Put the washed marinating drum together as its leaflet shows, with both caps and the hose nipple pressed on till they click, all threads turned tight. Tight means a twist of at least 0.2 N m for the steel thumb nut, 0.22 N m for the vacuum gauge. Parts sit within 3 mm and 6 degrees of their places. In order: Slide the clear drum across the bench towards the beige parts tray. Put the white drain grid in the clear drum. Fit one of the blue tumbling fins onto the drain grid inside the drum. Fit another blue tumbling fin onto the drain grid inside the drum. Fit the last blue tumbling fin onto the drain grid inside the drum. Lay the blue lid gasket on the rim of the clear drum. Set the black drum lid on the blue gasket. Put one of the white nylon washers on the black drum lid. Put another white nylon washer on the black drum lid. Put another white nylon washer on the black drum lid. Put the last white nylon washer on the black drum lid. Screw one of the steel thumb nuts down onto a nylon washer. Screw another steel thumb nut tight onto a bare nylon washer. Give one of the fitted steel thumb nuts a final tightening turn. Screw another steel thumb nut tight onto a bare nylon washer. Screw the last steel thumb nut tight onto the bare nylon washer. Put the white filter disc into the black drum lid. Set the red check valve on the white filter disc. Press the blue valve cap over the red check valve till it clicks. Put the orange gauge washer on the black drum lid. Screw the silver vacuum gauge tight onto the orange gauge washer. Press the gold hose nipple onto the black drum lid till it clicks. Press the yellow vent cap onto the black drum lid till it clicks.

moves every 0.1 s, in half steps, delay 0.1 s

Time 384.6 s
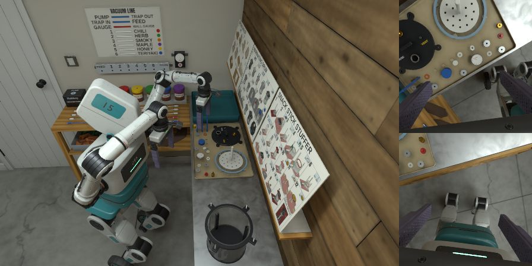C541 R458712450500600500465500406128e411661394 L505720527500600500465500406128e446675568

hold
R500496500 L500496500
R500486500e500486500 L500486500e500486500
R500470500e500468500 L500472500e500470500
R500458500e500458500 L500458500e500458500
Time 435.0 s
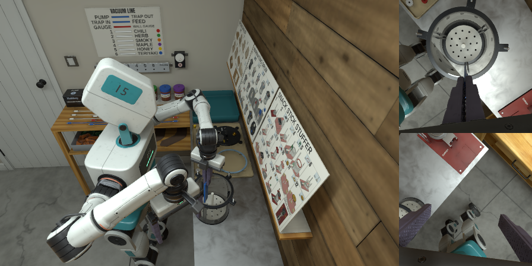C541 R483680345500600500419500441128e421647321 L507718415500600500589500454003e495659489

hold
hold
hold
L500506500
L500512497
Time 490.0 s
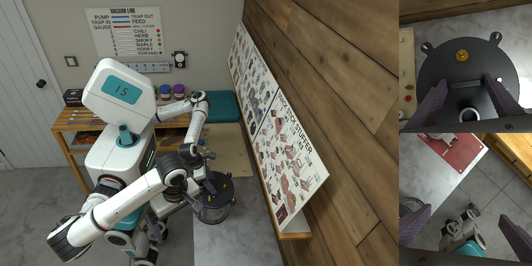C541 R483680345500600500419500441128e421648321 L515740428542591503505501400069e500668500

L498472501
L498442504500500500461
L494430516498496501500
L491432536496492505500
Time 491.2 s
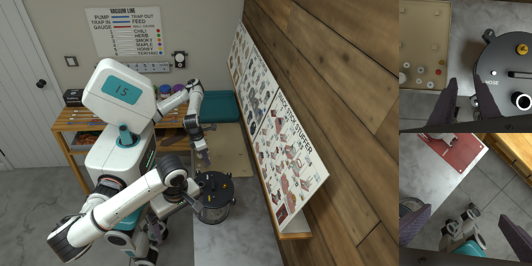C541 R483680345500600500419500441128e421648321 L507733461525597501527494404030e491671536

L482574571498486511500
L482574569499486513500
L483576570499486513500
L483576570498486511500
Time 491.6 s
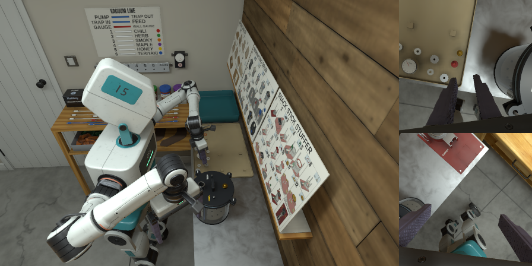C541 R483680345500600500419500441128e421648321 L503749477515599501538495408030e484682552

L482574571498486511500
L482572569498486511500
L484564560500486510500
L486556554501488509500
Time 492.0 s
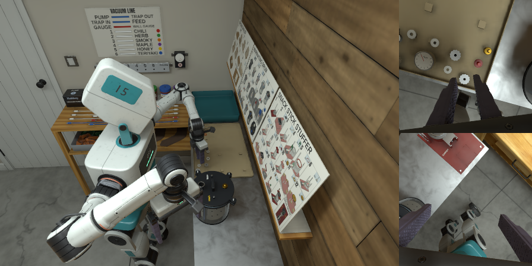C541 R483680345500600500419500441128e421648321 L499766493506600500548497412030e471692564

L492542540500492507500
L494528526501494504500
L496512512
hold
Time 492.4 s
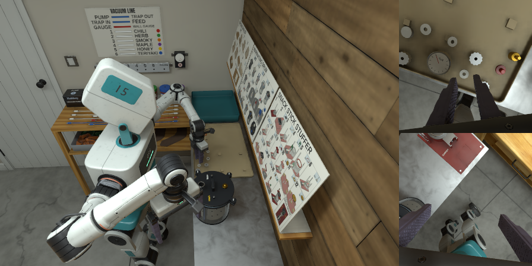C541 R483680345500600500419500441128e421648321 L497776502501600500554500416030e464696568

L500500500500500500500
hold
L500502500
L500514500
L502528499
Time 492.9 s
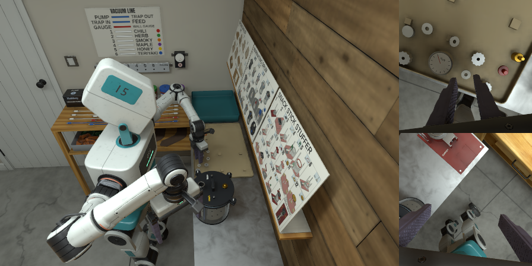C541 R483680345500600500419500441128e421648321 L497777502500600500554500416030e463696569

L503536500
L503536500e508504497
L500530500e508502494
L500520500e505502497
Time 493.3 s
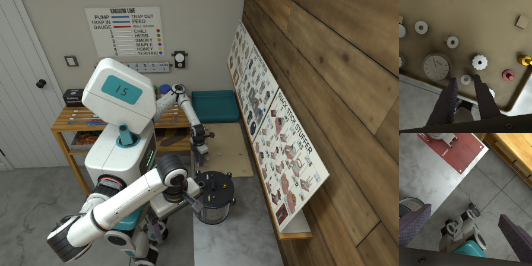C541 R483680345500600500419500441128e421648321 L497784503500600500554500416030e465698568

L500510500
L500504500
hold
hold
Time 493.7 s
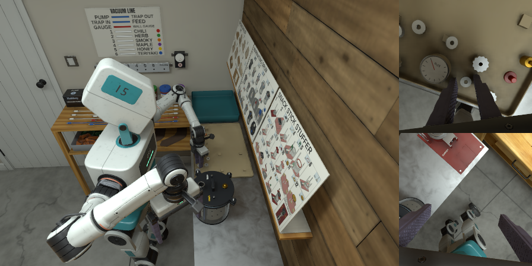C541 R483680345500600500419500441128e421648321 L497786503500600500554500416030e465698567

hold
L500504500
L500508500
L500510500
L502510499
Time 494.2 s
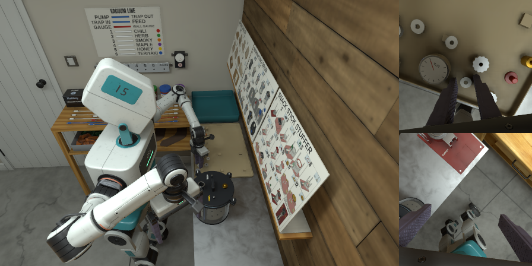C541 R483680345500600500419500441128e421648321 L497787503500600500554500416030e466698567

L500500500
hold
hold
hold
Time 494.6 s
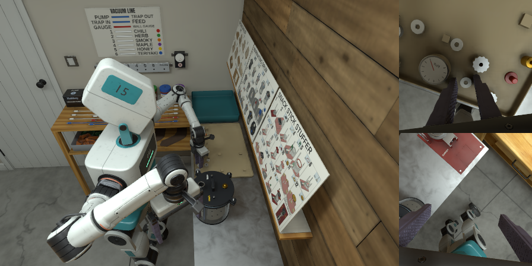C541 R484680345500600500419500441128e421648321 L497787503500600500554500416030e466698567

hold
hold
L502500499500500500469
hold
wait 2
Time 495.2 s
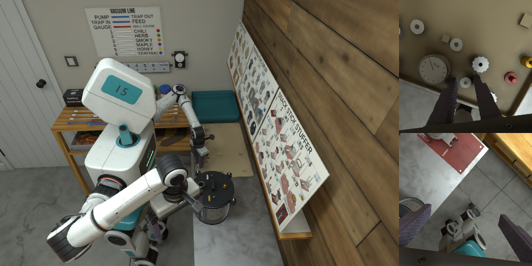C541 R483680345500600500419500441128e421648321 L497787502500600500554500416030e466698567

hold
hold
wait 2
L502470499
L504440495
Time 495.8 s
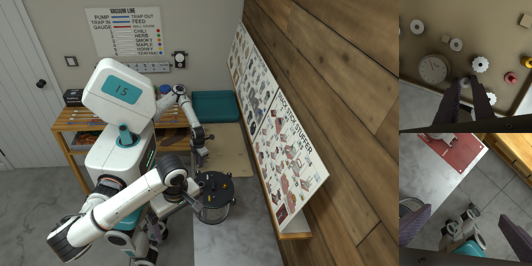C541 R483680345500600500419500441128e421648321 L497787502500600500555500416020e466698567

L515424480
L528420460
L541422447
L545424439e563466453
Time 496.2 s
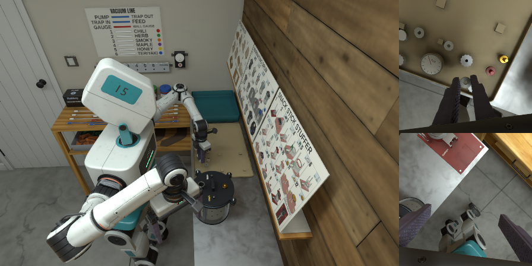C541 R483680345500600500419500441128e421648321 L502770496501600500554500416020e469694565

L547426438e559458449
L547426438
L547426435
L547428435
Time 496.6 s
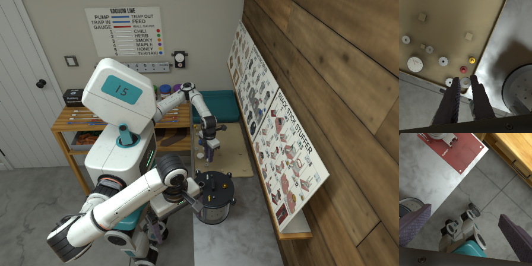C541 R483680345500600500419500441128e421648321 L512753482500600501555500416020e483686554

L549432434
L552436432
L554442428
L556452426
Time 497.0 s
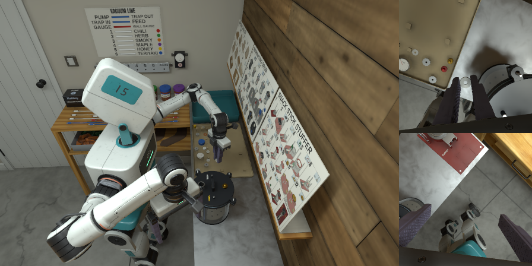C541 R483680345500600500419500441128e421648321 L523738467500600500555501416020e493679538

L554470428
L550488433499500498500
L539500451
L527502469
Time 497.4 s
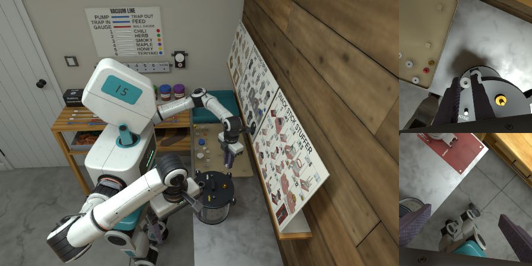C541 R483680345500600500419500441128e421648321 L534732452499600500554501416020e500675519

L514502485
hold
hold
L500500500
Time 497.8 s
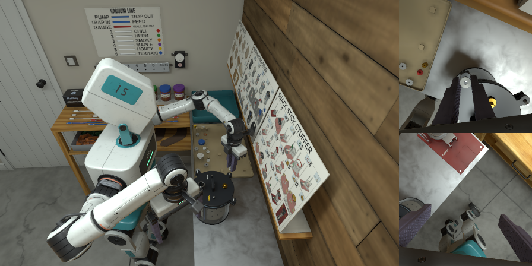C541 R483680345500600500419500441128e421648321 L537732449500600500554500416020e501675514

L500502500e498494501
L496512498
L491524494
L492526496
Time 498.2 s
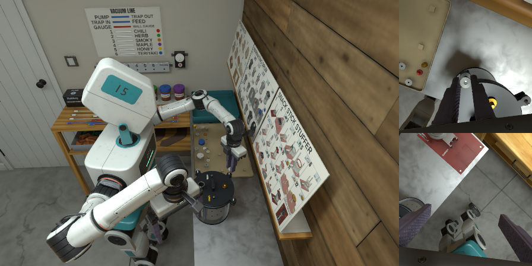C541 R483680345500600500419500441128e421647321 L536734448500600500554500416020e501675514

L497518500
L500510500
hold
hold
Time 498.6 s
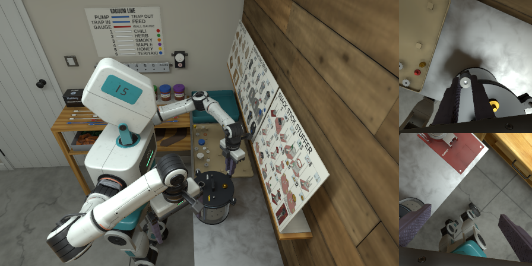C541 R483680345500600500419500441128e421647321 L536738448500600500554500416020e501677515

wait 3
L498504501
L498508501
L500510500
L500510500
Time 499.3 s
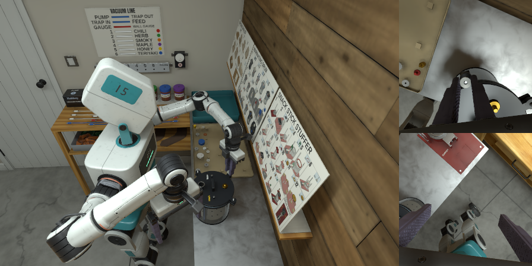C541 R483680345500600500419500441128e421647321 L535739448500600500554500416020e501677515

L500510500
L500510500
L500510500
L500510500
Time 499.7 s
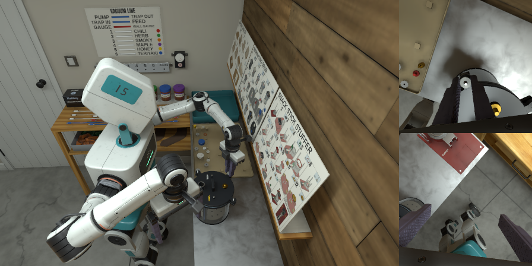C541 R483680345500600500419500441128e421647321 L535741448500600500554500416020e502678515

L500508500
hold
hold
L500504500498500501510
hold
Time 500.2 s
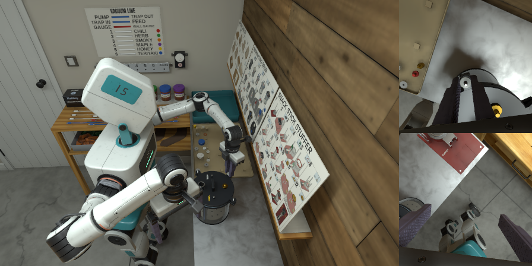C541 R483680345500600500419500441128e421647321 L535742448500600500554500416020e502679515

hold
hold
hold
hold
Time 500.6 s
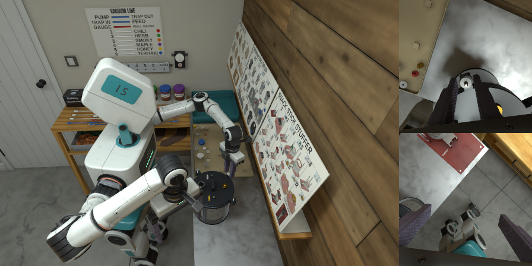C541 R483680345500600500419500441128e421647321 L535742448500600499554500416030e502679516

hold
L500470500
L499446506
L490444531502494499500
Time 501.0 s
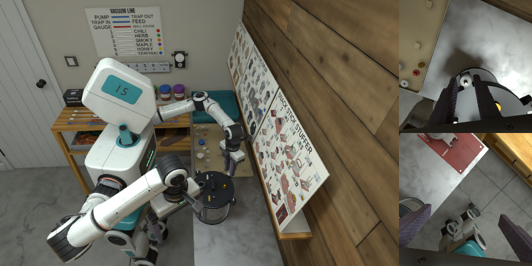C541 R484680345500600500419500441128e421647321 L536738448500600499554499416030e502678515

L483456559502486499500
L478478579500480500500
L474500592500478503500
L474520594500476503500e462508585
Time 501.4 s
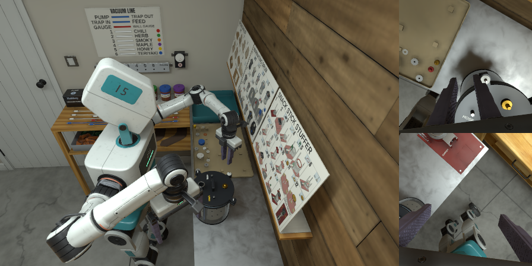C541 R483680345500600500419500441128e421647321 L531731462501600500564499423030e497674526

L474534592501478502500
L473542587501478502500
L475548583501478502500
L477554582501480502500
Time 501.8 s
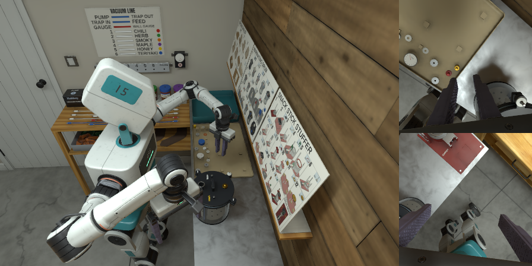C541 R483680345500600500419500441128e421648321 L526738482500600499576499435030e488678545

L477556582500482500500
L478556579500482500500
L476558578501480502500
L476560578501480502500
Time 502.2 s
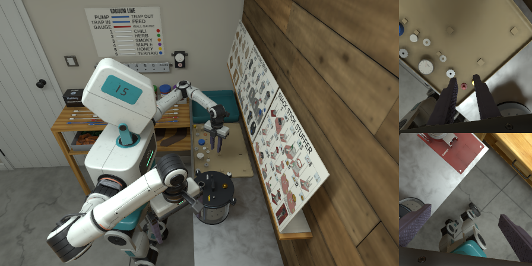C541 R483680345500600500419500441128e421648321 L521751500500600499585499447030e477686559

L476560578500482500500
L479558578502482499500
L480556575502482499500
L480552568501484502500
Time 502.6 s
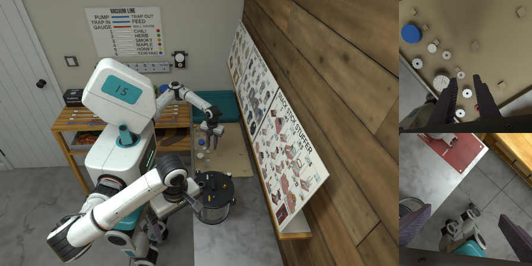C541 R483680345500600500419500441128e421648321 L516764518500600500592499460030e463693569

L483544559501486502500
L488532542500488500500
L492522530500492500500
L496510515
